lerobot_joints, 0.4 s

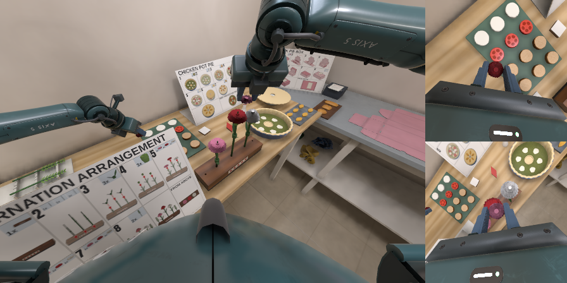R joints 109 34 -87 111 -100 90 76, 484 -97 333, 50 0 -86, 1 -100 1, 32. L joints 90 62 -104 97 -106 48 27, 563 314 123, 49 -13 -86, -26 -97 0, 33. Torso joints 455. Base. Head 0 46. Camera 110 0 534, 70 0 -72, 0 -100 0
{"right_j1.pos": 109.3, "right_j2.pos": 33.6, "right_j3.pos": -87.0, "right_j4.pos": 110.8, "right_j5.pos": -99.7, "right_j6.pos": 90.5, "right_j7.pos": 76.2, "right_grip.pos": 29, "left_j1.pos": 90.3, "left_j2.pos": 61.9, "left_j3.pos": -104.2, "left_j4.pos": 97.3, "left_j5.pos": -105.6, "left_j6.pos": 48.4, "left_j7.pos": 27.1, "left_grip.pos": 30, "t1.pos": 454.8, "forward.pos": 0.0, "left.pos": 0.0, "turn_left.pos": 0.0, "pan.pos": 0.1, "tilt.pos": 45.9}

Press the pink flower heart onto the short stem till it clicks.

{"right_j1.pos": 105.1, "right_j2.pos": 31.7, "right_j3.pos": -88.6, "right_j4.pos": 122.6, "right_j5.pos": -103.5, "right_j6.pos": 83.5, "right_j7.pos": 76.6, "right_grip.pos": 20, "left_j1.pos": 94.3, "left_j2.pos": 55.3, "left_j3.pos": -101.9, "left_j4.pos": 101.7, "left_j5.pos": -104.5, "left_j6.pos": 54.8, "left_j7.pos": 30.8, "left_grip.pos": 20, "t1.pos": 454.0, "forward.pos": 0.1, "left.pos": -0.1, "turn_left.pos": 0.0, "pan.pos": 0.1, "tilt.pos": 45.9}
